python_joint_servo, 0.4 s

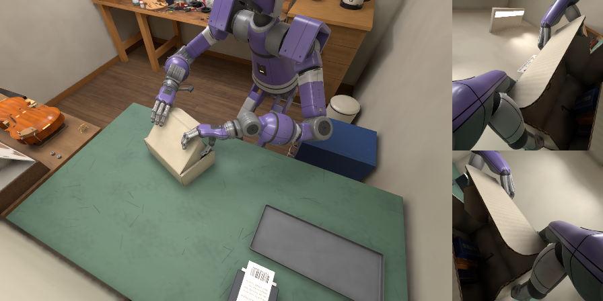R joints 58 44 -37 119 23 -39 11, 587 -103 141, 67 12 -73, 53 61 59, 60, tips 16 9 125, 21 84 126, 4 85 125, -13 85 121. L joints 57 41 -33 113 39 -32 -9, 596 97 139, 68 -20 -71, -43 67 -60, 61, tips 16 -9 124, 21 -85 125, 4 -84 125, -12 -85 121. Torso joints 401. Base. Camera 870 491 747, -45 -39 -80, -66 75 0
right.servo_j([1.012, 0.760, -0.638, 2.069, 0.393, -0.673, 0.188])
right.gripper.move(0.060)
right.move_thumb(0.016, 0.009, 0.125)
right.move_index(0.021, 0.084, 0.126)
right.move_middle(0.004, 0.085, 0.125)
right.move_ring(-0.013, 0.085, 0.121)
left.servo_j([0.994, 0.723, -0.577, 1.979, 0.672, -0.560, -0.152])
left.gripper.move(0.061)
left.move_thumb(0.016, -0.009, 0.124)
left.move_index(0.021, -0.085, 0.125)
left.move_middle(0.004, -0.084, 0.125)
left.move_ring(-0.012, -0.085, 0.121)
torso.move(0.401)
base.move(0.000, 0.000, 0.000)

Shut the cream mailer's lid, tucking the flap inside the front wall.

right.servo_j([1.151, 0.845, -0.615, 2.177, 0.606, -0.906, 0.257])
right.gripper.move(0.059)
right.move_thumb(0.015, 0.010, 0.124)
right.move_index(0.021, 0.084, 0.125)
right.move_middle(0.004, 0.084, 0.124)
left.servo_j([0.994, 0.720, -0.578, 1.976, 0.670, -0.559, -0.153])
left.gripper.move(0.057)
left.move_thumb(0.016, -0.011, 0.124)
left.move_index(0.021, -0.082, 0.125)
